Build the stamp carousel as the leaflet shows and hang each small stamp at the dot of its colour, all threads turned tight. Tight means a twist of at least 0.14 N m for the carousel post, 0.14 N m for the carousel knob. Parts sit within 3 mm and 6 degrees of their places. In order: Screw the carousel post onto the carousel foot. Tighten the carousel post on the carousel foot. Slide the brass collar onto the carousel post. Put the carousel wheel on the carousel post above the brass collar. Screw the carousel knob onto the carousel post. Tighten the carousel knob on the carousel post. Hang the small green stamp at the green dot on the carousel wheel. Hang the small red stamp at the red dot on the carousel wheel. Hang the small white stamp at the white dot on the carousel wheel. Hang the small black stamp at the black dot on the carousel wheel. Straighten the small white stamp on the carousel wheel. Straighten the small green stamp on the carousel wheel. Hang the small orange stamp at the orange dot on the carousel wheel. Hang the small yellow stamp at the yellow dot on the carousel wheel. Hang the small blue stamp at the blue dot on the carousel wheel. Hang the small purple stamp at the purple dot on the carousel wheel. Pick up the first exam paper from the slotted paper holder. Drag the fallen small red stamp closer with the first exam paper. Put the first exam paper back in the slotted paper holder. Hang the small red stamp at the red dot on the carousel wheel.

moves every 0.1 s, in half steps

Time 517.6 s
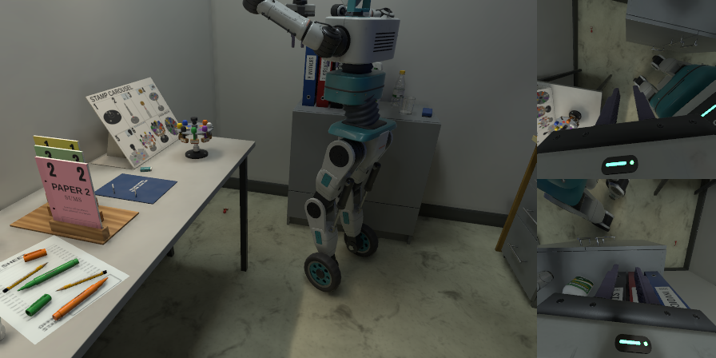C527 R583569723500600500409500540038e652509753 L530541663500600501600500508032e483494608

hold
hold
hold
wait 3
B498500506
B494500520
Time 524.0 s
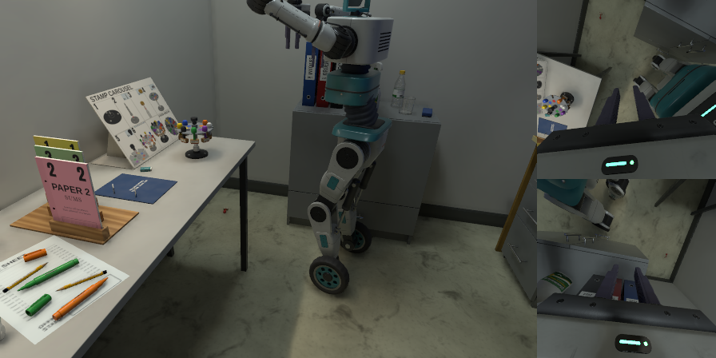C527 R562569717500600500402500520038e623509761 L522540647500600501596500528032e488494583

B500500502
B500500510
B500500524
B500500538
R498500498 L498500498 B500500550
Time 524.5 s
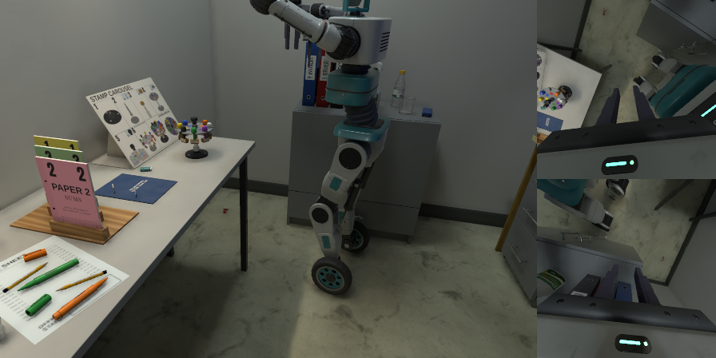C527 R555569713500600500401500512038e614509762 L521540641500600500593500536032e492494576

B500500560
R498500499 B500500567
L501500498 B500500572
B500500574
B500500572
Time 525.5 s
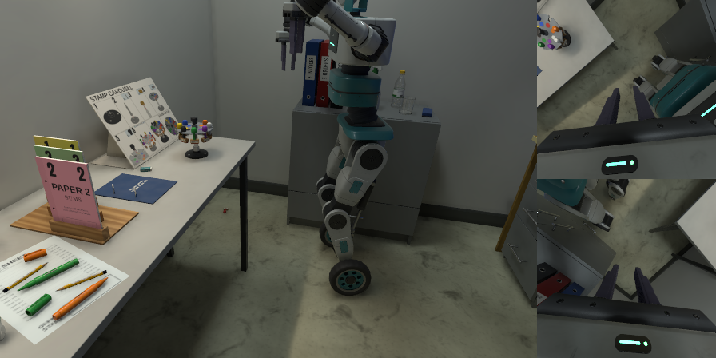C527 R521569685500600500406500467038e551509753 L523540604500600501568500574032e527494532

R502500501 L500500503 B500500513
B501500506
R500500503 B503500509
B506500518
B508500527
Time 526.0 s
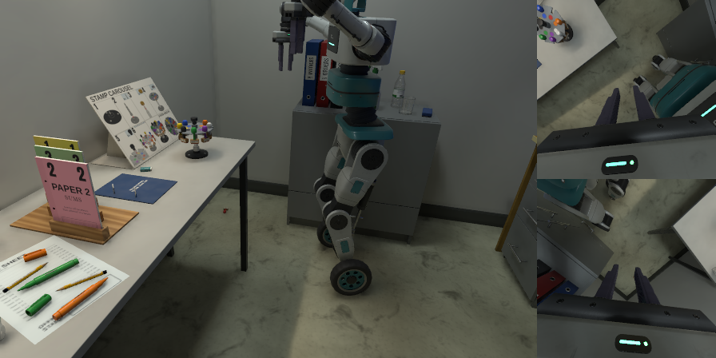C527 R516569680500600500408500461038e544510751 L523540600500600500563500578032e531494528

R500500497 B511500536
B513501544
R499500499 L499500499 B516501551
B518501558
B519501564
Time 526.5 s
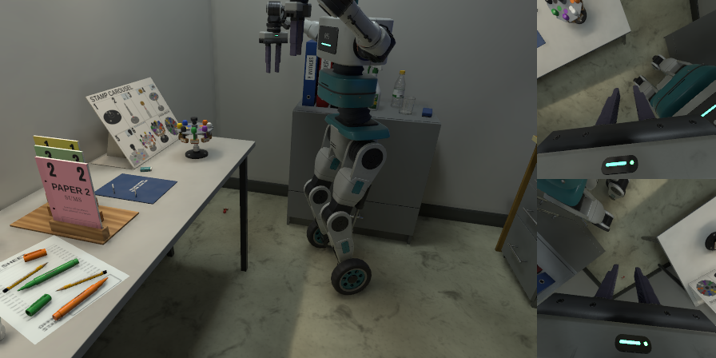C527 R502569665500600500415500447038e515509738 L521540587500600500549500587032e542494517

B521501569
L502500499 B522501573
R499500498 B523502576
B524502579
B525502580
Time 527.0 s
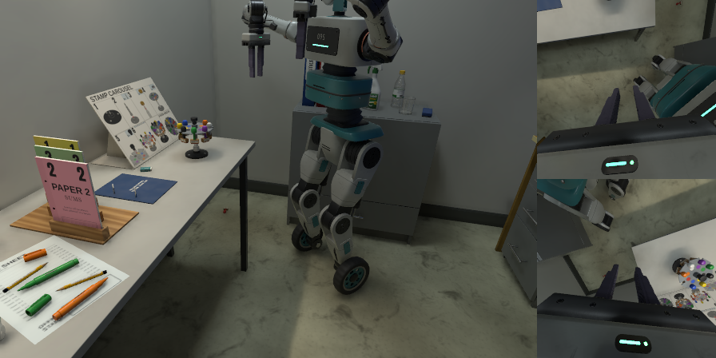C527 R482569630500600500436500423038e475509708 L524540562499600500520500598032e563494503

B525502581
B524502581
B524502579
B523502576
B522501573
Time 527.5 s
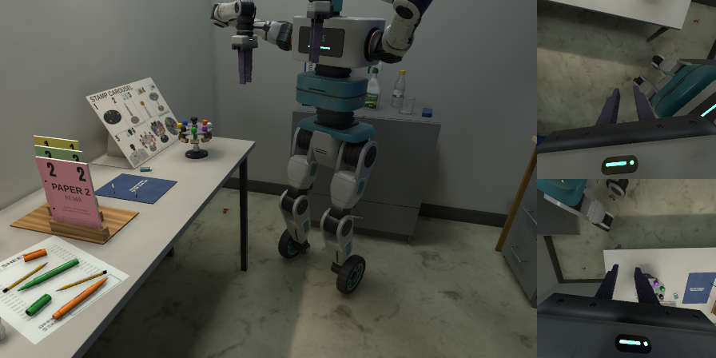C527 R473569592500600500462500408038e444509665 L534541541499600500490500600032e589494496

B521501569
B520501564
B518501558
B515501551
B513501544
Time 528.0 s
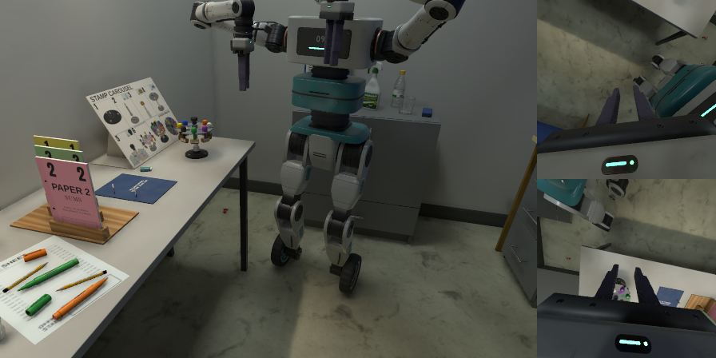C527 R474569566500600500482500402038e429509626 L545541528499600500470500595032e610494495

B511500537
R500500502 B509500528
B506500519
B503500510
L499500502 B502500503
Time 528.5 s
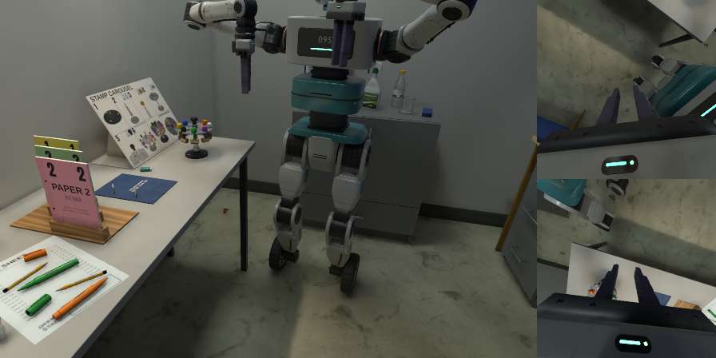C527 R476569554500600500491500400038e426509609 L550541523499600500461500592032e618494497

R499500502 L497500501 B508500500
B517500499
B527500499
B536500499
B544500499
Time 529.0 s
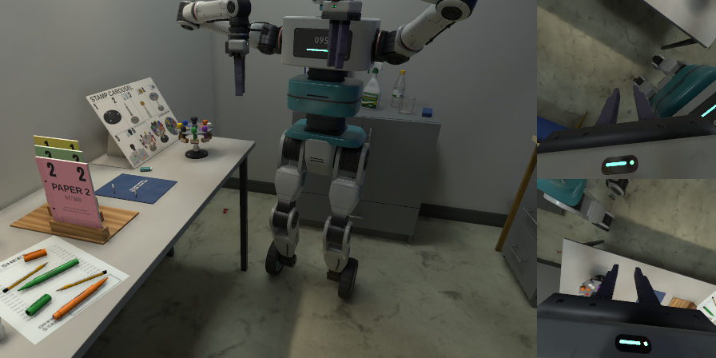C527 R471569543500600500491500400038e421509600 L544540511499600500461500592032e613494487

B551500499
B557500498
B562500498
B565500498
B567500498
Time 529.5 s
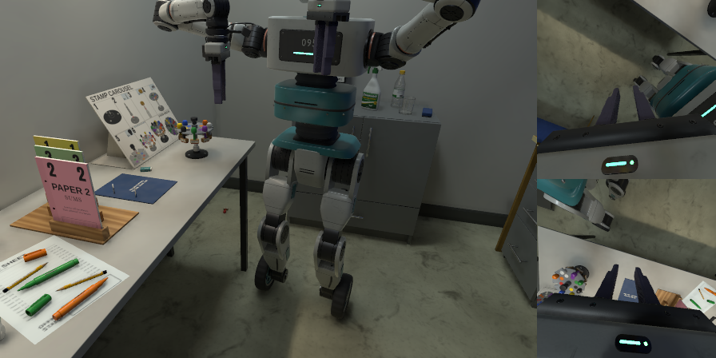C527 R456569513500600500490500400038e408509572 L530541481499600500462500592032e599494457

B568500498
B568500498
B566500498
B563499498
B559499498
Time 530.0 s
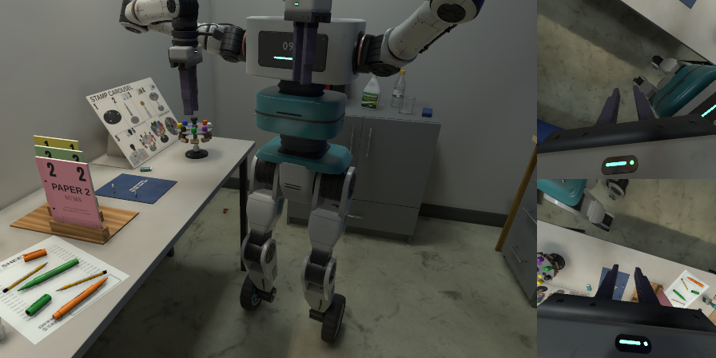C527 R440569481500600500490500401038e392509540 L513541448499600500462500593032e582494424

B553500498
B546500498
B539500499
B531500499
B522500499
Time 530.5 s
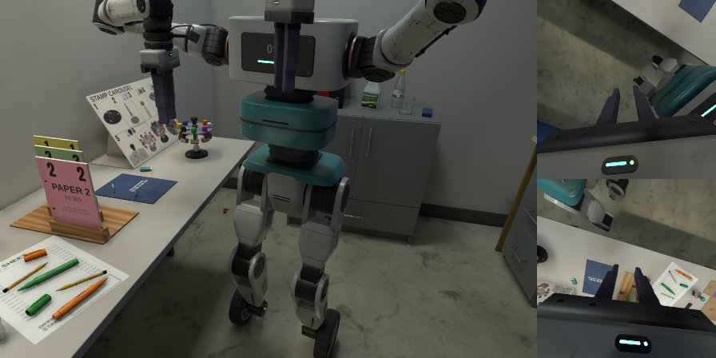C527 R430569461500600500489500401038e381509519 L503541428500600500463500593032e571494402

B512500500
hold
hold
hold
hold
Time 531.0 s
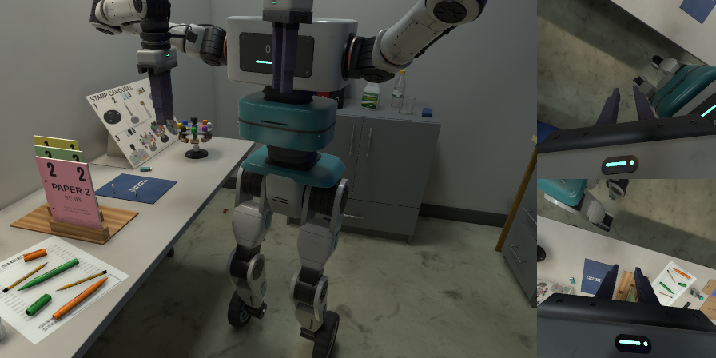C527 R429569460500600500489500401038e380509516 L502540427499600500463500593032e570494399

hold
R478502504500502500490
R452504507
R428508511500504500500
R413510513500504500500
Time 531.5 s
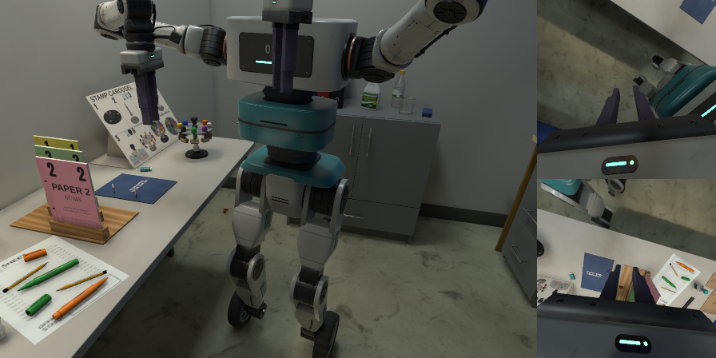C527 R418570462501600500487500401028e379514524 L502541427499600500463500593032e570494399

R406512515500504500500
R402512516499506502500
R400510515501506502500
R401510513501504502500
R401510513499504502500
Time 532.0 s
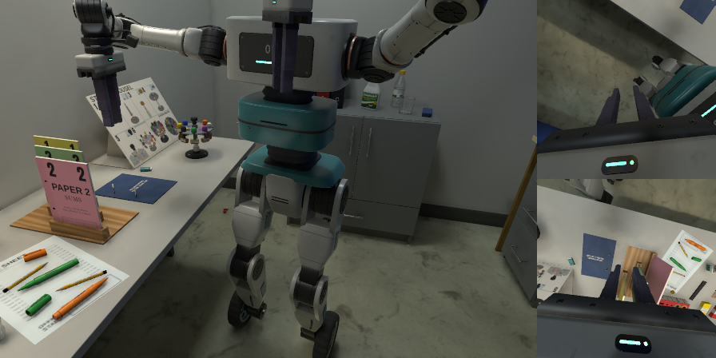C527 R391574466501600500483500402028e380521537 L502541427499600500463500593032e570494399

R402510514499506502500
R402510514499506502500
R401510513499506502500
R401510513
R402510514499504502500
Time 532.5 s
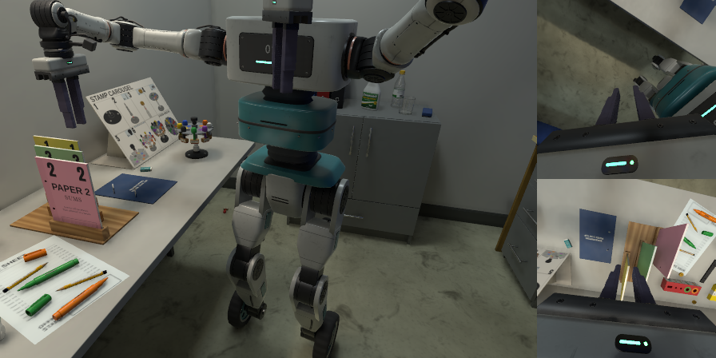C527 R364576470501600500478500402028e380524542 L502541427499600500463500593032e570494399

R411510512499506502500e500492492
R423508509
R443504504499502504500
R464504502501502502500
R484500499
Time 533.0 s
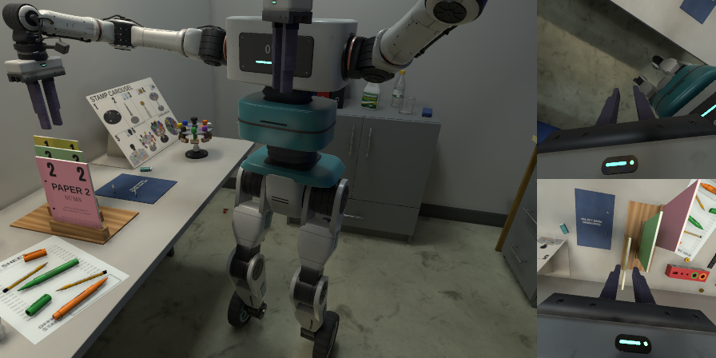C527 R348578472501600500475501403028e380523539 L502541427499600500463500593032e570494399

R494500500499500502500
hold
hold
hold
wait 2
R502514501
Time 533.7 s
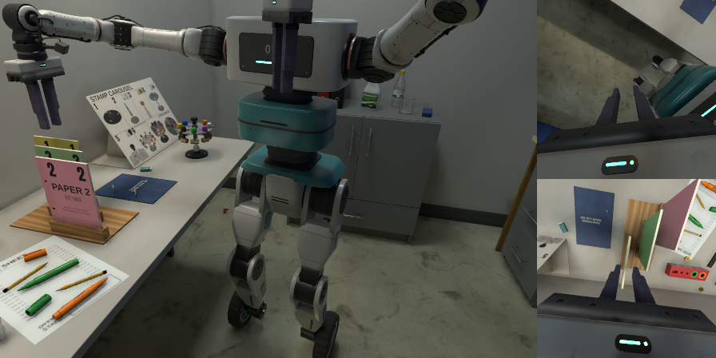C527 R348578472500600500475500403028e380523539 L502541427499600500463500593032e570494399

R502530501
R501544502
R500548500
R500546500
R500540500
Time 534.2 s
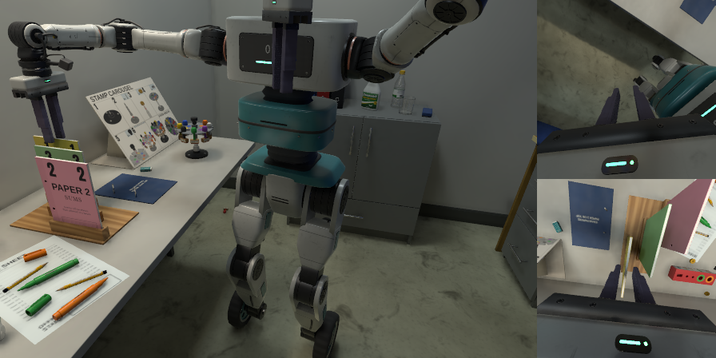C527 R348589472500600500475500403028e380525540 L502541427499600500463500593032e570494399

R500530500
R500518500
R500508500
hold
R500500500
hold
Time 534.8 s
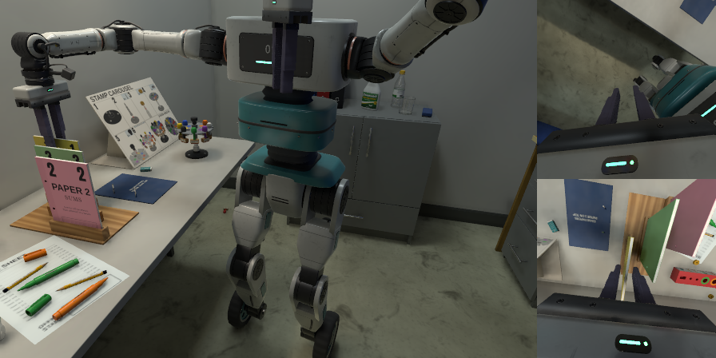C527 R348594472500600500475500403028e380526541 L502541427499600500463500593032e570494399

hold
hold
hold
R500500500500500500472
hold
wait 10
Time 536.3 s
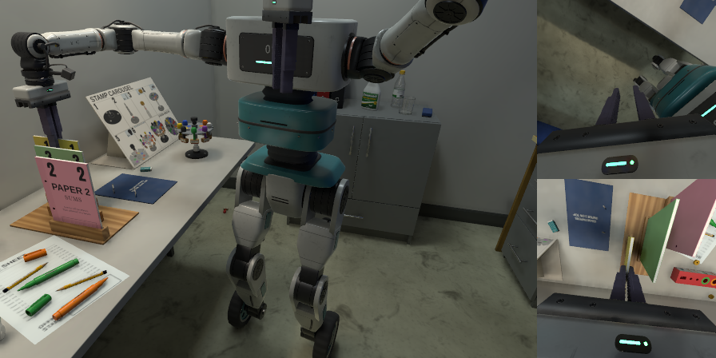C527 R348594473500600500475500403005e380526540 L502541427499600500463500593032e570494399

R500498500
R500494500
R500488500
R501484498
R501480498
R500476500
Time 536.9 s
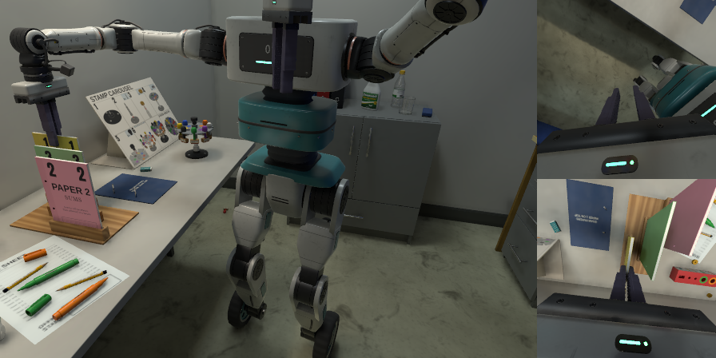C527 R348591472500600500475500403006e380526540 L502541427499600500463500593032e570494399

R500476500
R500478500
R500480500
R500484500
R500488500
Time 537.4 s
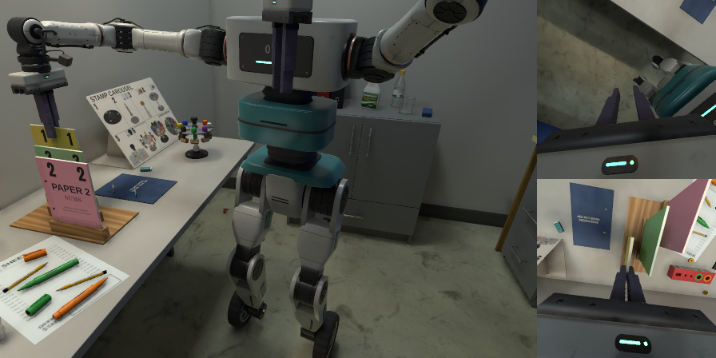C527 R348585472500600500475500403005e380525540 L502541427499600500463500593032e570494399

R500492500
hold
hold
hold
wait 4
R501474502
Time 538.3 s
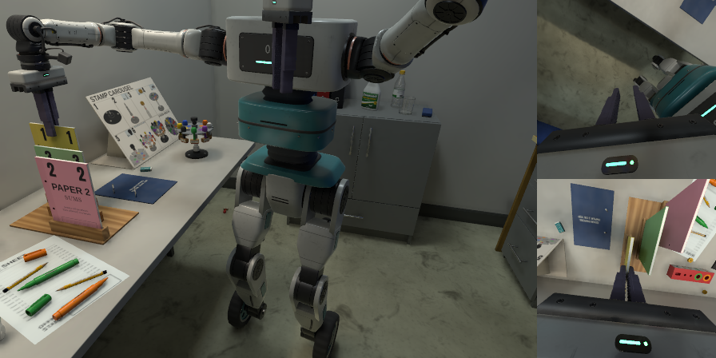C527 R348584472500600500475500403005e380525540 L502541427499600500463500593032e570494399

R505450504
R519440505
R536444506502496501500
R563456505502494501500
R586468504500492500500
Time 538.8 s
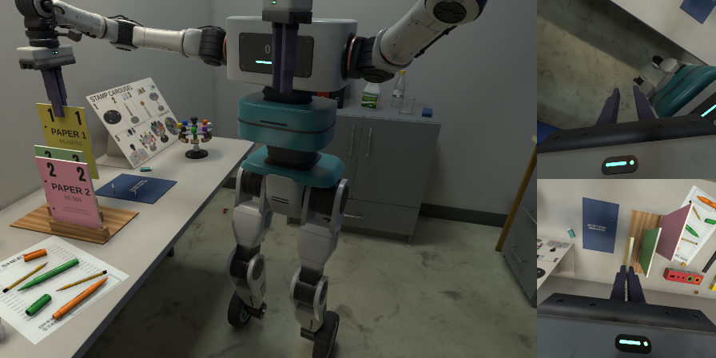C527 R356571474499600500477500403005e380523542 L502541427500600500463500593032e570494399

R598474505501490498500
R600474506501490498500
R601474504501490498500
R602474500501490498500
R600476493501486496500
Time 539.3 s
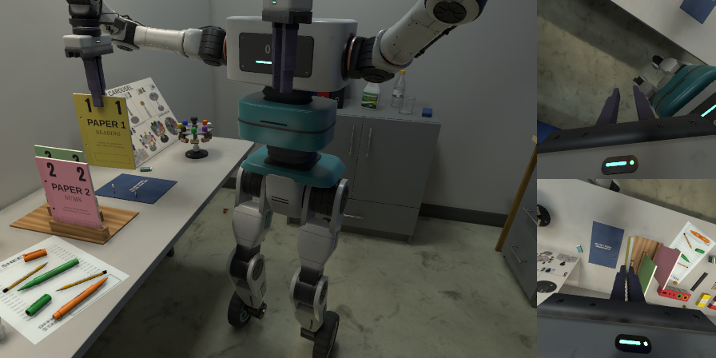C527 R385563475499600500487500401005e381524544 L502541427500600500463500593032e569494399

R598478486501478496500e495476480
R595480481501466498500
R591480474500454500500
R588482467501448498500
R588482463501450498500
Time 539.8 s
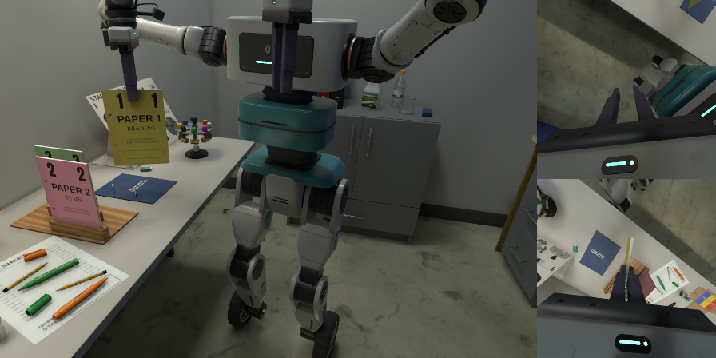C527 R408558469499600501521501402005e380515533 L502541427500600500463500593032e569494399

R588482461499450498500
R588484463499450498500e508456429
R581484465501452498500
R573484469500456500500
R557488475499466498500
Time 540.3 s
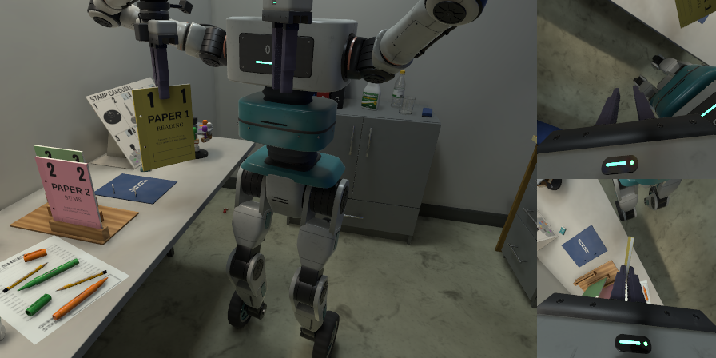C527 R432553459499600500564501423005e382504513 L502541427500600500463500593032e569494399

R538492484499478498500
R517496492
R505498497500498500500
hold
hold
B499500500
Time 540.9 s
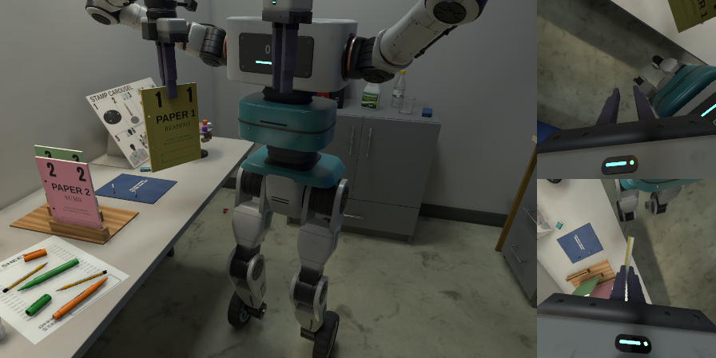C527 R435553457500600500569500428005e383502508 L502541427499600500463500593032e569494399

B496500501
B489500502
B481500504
B473500506
B466500507
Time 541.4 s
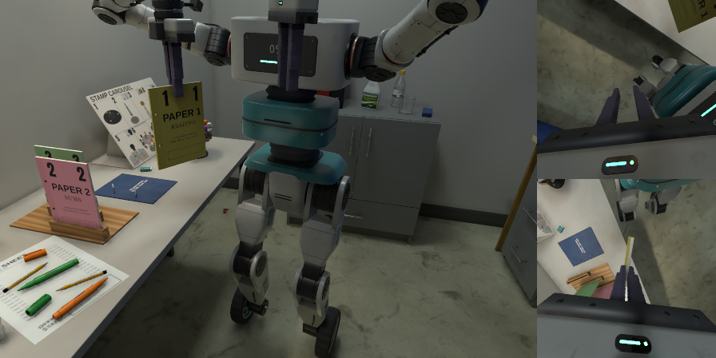C527 R439553463500600500570500429005e387502514 L507541433500600500462500592032e574494407

B460500508
B454499510
B448499512
B443499512
B439500513
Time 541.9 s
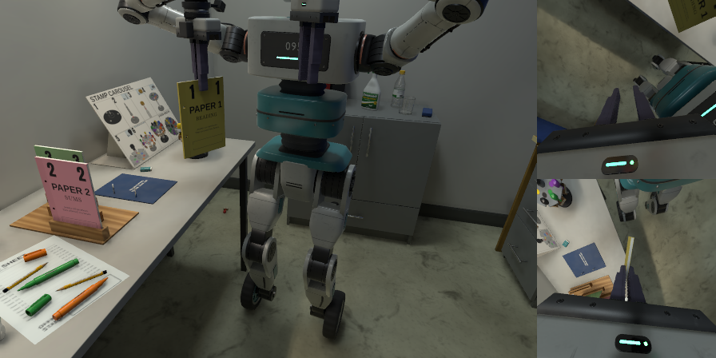C527 R452553484500600500573500431005e397502533 L520541457500600500458500591032e589494433

B435499514
B433499515
B431499515
R500500500 B430499515
B429499515
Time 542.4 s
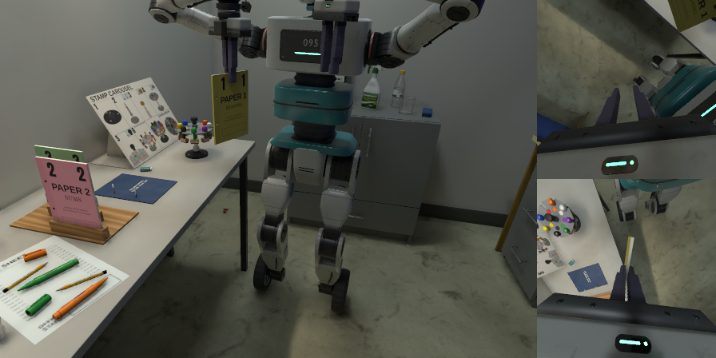C527 R469553514500600500576500436005e412502560 L539541491499600500453500588032e608494471

B430499515
B432499514
B434499514
B437499514
B441500513
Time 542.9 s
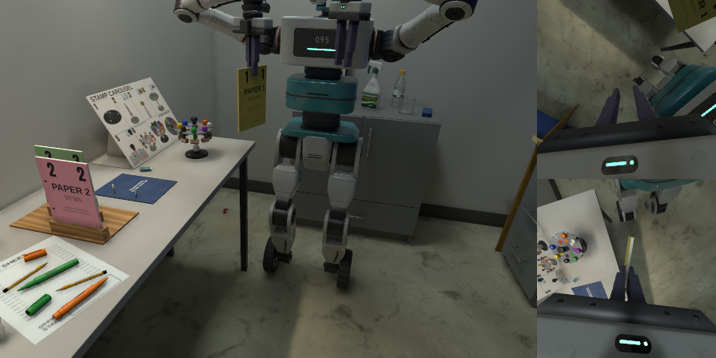C527 R484553546500600500580500440005e424502588 L555541527499600500448500586032e626494510

B446500511
B452500510
B457499509
B464499508
B471500507
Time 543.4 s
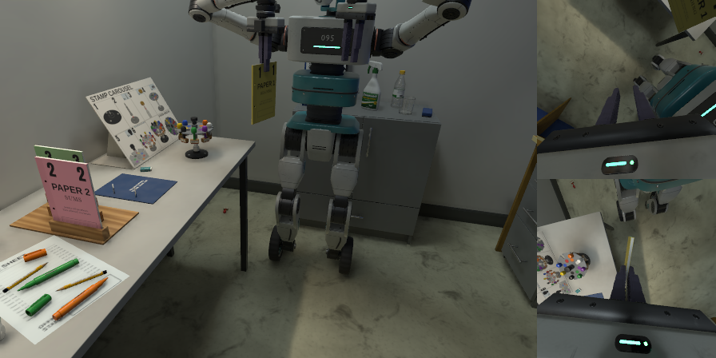C527 R492553566500600500582500443005e432502608 L564540550499600500445500584032e636494538

B478500505
B485500503
B493500501
B498500497
B501500490
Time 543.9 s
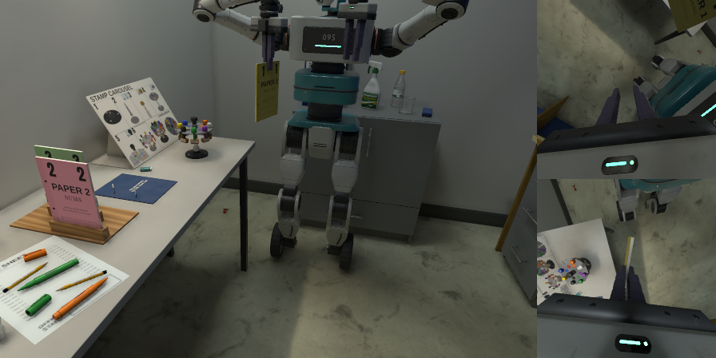C527 R495553574500600500583500444005e434502614 L567540558499600500444500583032e639494545

B501500481
B500500472
B499500463
R499498502 B499500455
L497500501 B500500448
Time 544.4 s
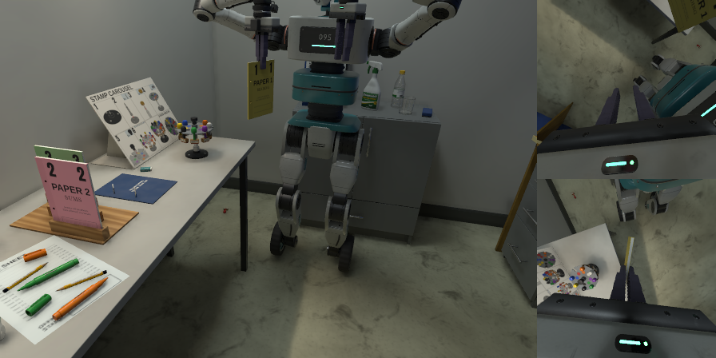C527 R488553582500600500575500434005e432502629 L558541558499600500455500589032e627494537

B500500441
B500500435
R499500502 B500500430
B500500426
B501500423
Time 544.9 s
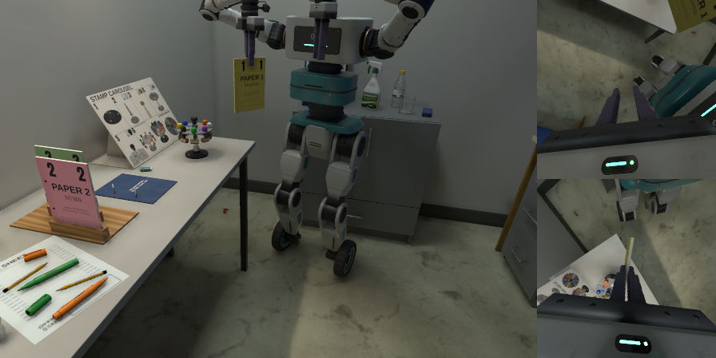C527 R478553600500600500559500419005e434502662 L540541561500600500475500597032e599494524

B501500420
B500500419
B500500419
B500500421
B500500423
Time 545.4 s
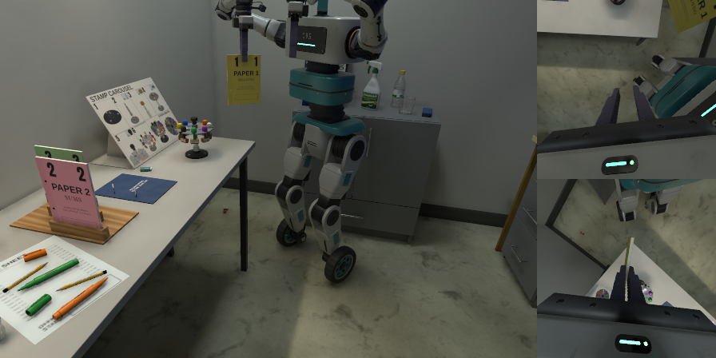C527 R470553631500600500529500404005e447502700 L516541573500600500509500600032e563494518

B500500426
B500500430
B500500435
B501500440
B501500447
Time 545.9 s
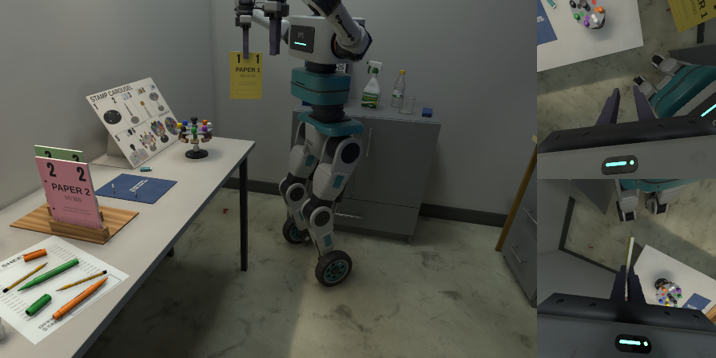C527 R471553655500600500503500400005e467502728 L501541588500600500534500594032e532494522

B500500455
B500500463
L502500499 B500500471
R499498498 B500500480
B500500489
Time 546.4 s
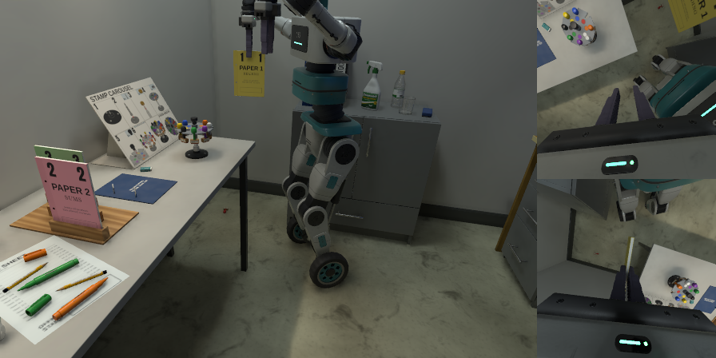C527 R474553666500600500490500400005e480502740 L495541596500600500546500589032e517494527

R501500497 L501500497
hold
hold
hold
hold
E507505
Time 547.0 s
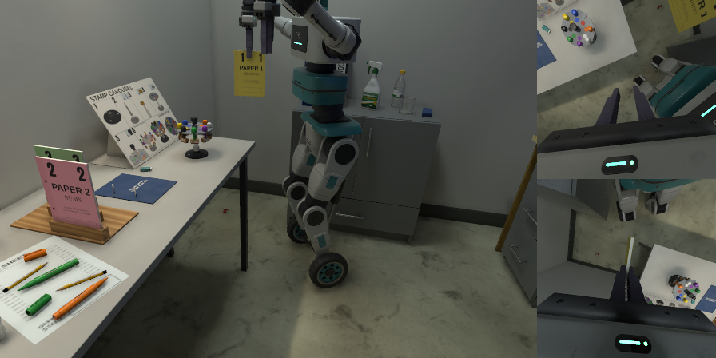C527 R474553667500600500489500401005e480502740 L494541596500600500547500588032e516494527

E530519
E560537
E584552
E589555
E572544
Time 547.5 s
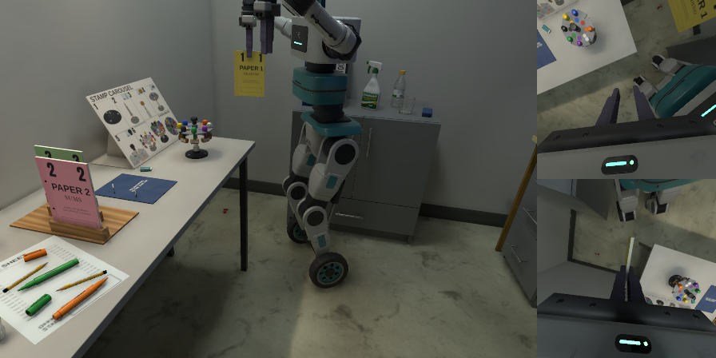C527 R474553667500600500489500401005e480502740 L494541596500600500547500588032e516494527

hold
hold
hold
hold
hold
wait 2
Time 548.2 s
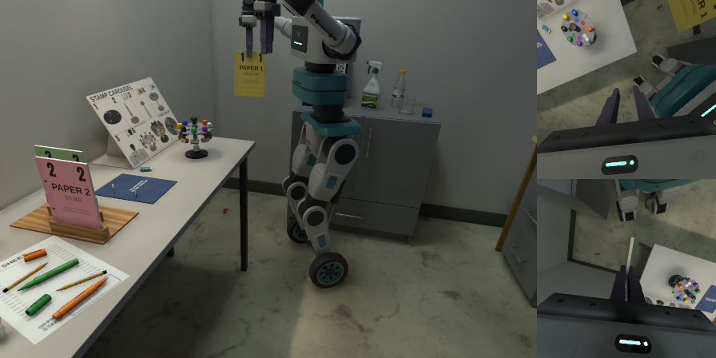C527 R474553667500600500489500401005e480502740 L494541596500600500547500588032e516494527

R491522505502494502500
R479546511503488504500
R468570519505482505500
R461584524505478507500
R459590524507478507500
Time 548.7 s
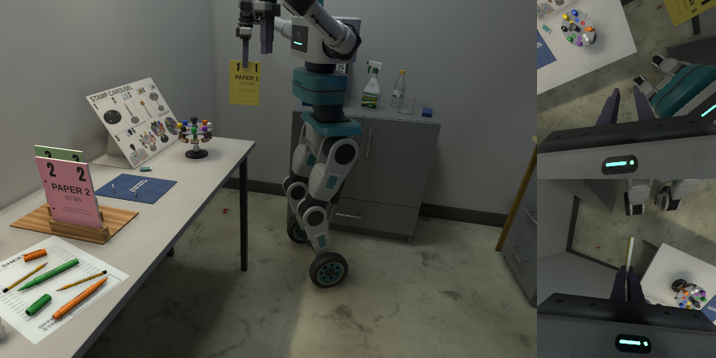C527 R468567671496600503502503400005e479510743 L494541596500600500547500588032e516494527

R459592524507476507500
R457592524507476507500e502536512
R457592524505476509500e503534510
R457590524505476509500e503534510
R459592526507476507500e501534506
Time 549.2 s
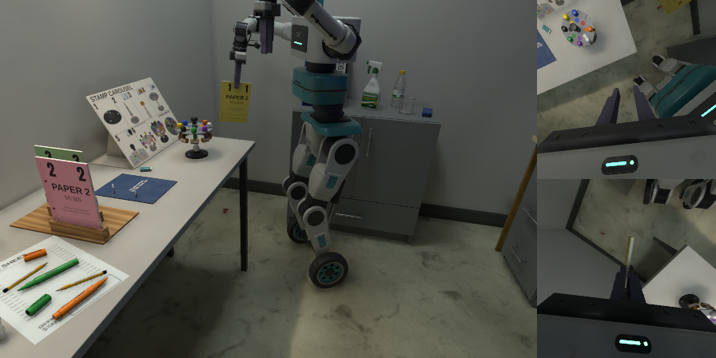C527 R456593677487599508524510403005e479520746 L494540596500600500547500588032e516494527

R460592532507476507500e505534509
R461588536505476509500
R464586543505476509500
R467586549507478507500
R471582555509482505500
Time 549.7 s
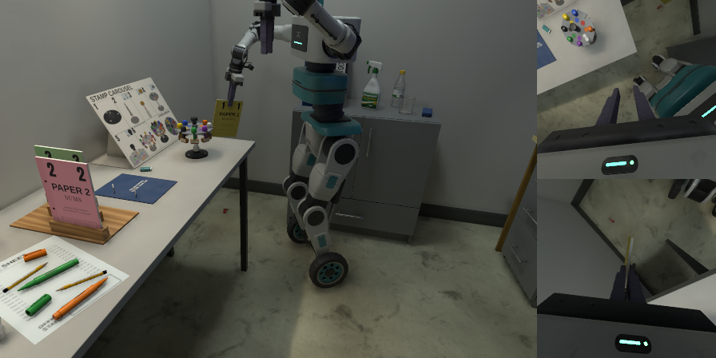C527 R447616687479597510542518411005e483530749 L494541596500600500547500588032e516494527

R474580562511488505500
R477576568510490503500
R482572573510490503500e514516510
R485568577508490503500e516510512
R487566579508490503500
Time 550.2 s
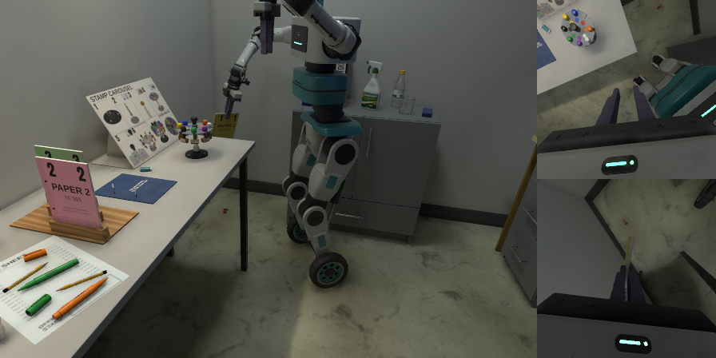C527 R440639707475595516553528420005e487535753 L494541596500600500547500588032e516494527

R489566580510492503500
R489566580510492503500
R487566581510490503500
R487566581510490503500
R489564580511490505500
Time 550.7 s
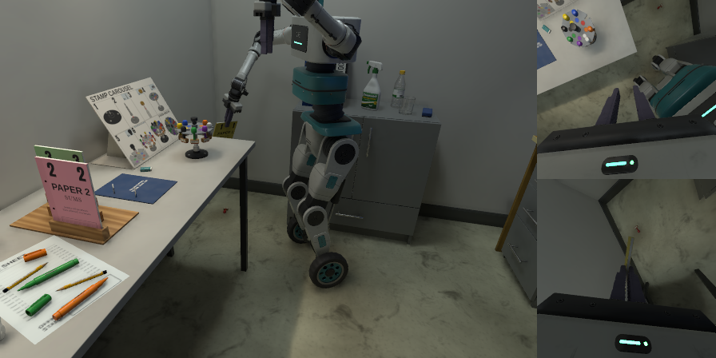C527 R437658729471593522559536428005e489540754 L494541596500600500547500588032e516494527

R487564579509490505500
R489564580508490503500
R489564580510490503500
R487564579510490503500e500548486
R487564579510492503500e501554482
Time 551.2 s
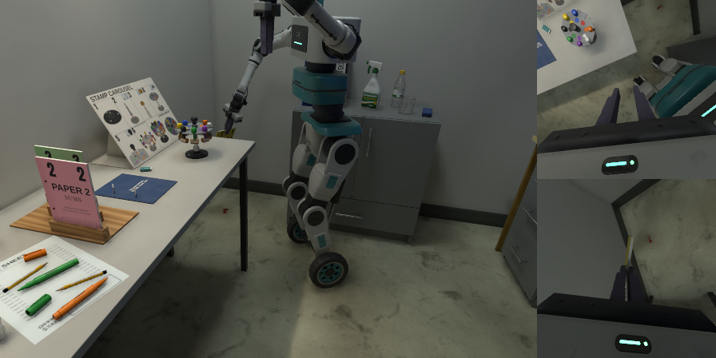C527 R433676751466590527565543437005e489550751 L494541596500600500547500588032e516494527

R490558572510492503500
R490548560508492503500
R494534543
R496520527504498501500
R498508512
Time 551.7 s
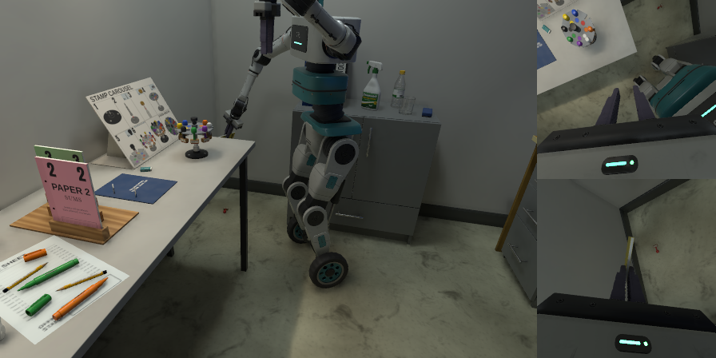C527 R432688766463588530568548444005e489561746 L494541596500600500547500588032e516494527

hold
hold
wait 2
R500502500 L500502500
R500506500e498506500 L500508500e500508500
R500516498e498514500 L500516500e500518500
